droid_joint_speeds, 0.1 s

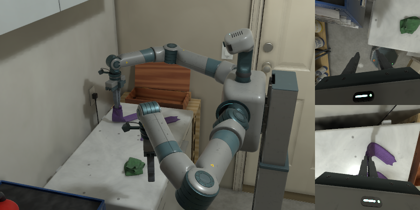R joints 99 24 -96 71 -82 90 -122, 732 -165 986, 1 -1 -100, -20 -98 1, 4. L joints 123 87 -99 138 109 -104 73, 342 424 1043, 0 0 -100, 33 -94 0, 63. Torso joints 669. Base. Camera 5 1402 1854, 27 -85 -45, -96 -29 -2

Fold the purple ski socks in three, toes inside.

[0.28, 0.23, 0.10, 0.00, 0.13, 0.33, -0.19, 1.00, 0.00, 0.00, 0.00, 0.00, 0.00, 0.00, 0.00, 0.51, 0.000, 0.000, 0.000, 0.00]
